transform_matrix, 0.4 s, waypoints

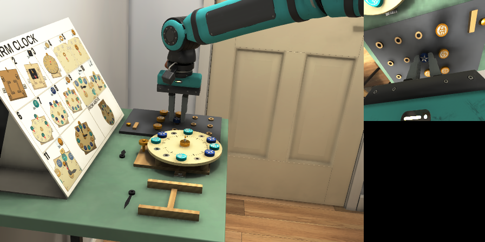R 624 -482 29, 0 0 -100, 100 -8 0, 19. Camera 602 520 439, 1 -92 -39, -100 -3 6
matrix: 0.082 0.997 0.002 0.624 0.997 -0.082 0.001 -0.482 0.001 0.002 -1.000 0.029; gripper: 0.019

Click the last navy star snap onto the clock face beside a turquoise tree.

matrix: 0.082 0.997 0.003 0.632 0.997 -0.082 0.000 -0.436 0.001 0.003 -1.000 0.062; gripper: 0.000
